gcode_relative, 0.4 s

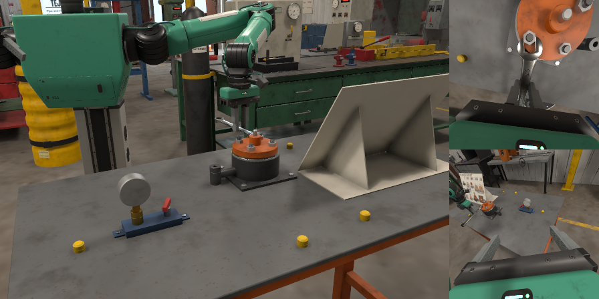R 444 -81 336, 47 70 -53, 82 -58 -4, 110. L 331 513 104, 1 0 -100, 43 -90 1, 20. Base. Camera 1394 374 426, -94 8 -35, 9 100 -2

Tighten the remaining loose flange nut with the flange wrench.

T2 G91 G1 X7.2 Y5.8 Z-0.2 A0.0 B0.0 C0.0 S0.0
